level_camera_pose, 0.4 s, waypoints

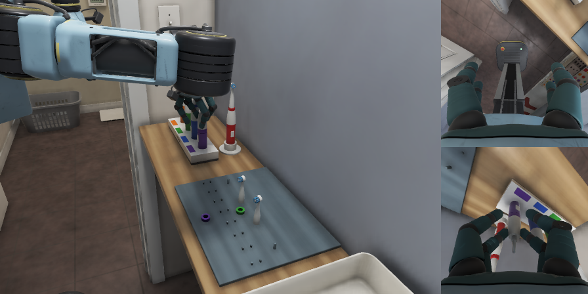R -57 363 827, 11 98 15, -83 1 55, 35, tips 19 -26 131, 19 26 131, -19 16 130, -19 -17 130. L -348 216 787, 0 100 0, 83 0 -56, 112, tips 19 66 131, 19 -66 131, -19 -66 131, -19 66 131. Base. Camera 494, 1 48 88, 100 -2 0
R486591457511598515417501555035t500500500i500500500m500500500r500500500 L413554447500600500583500444112t500500500i500500500m500500500r500500500 B500500500

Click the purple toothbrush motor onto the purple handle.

R486596457511598514417501555035m500482492r500519492
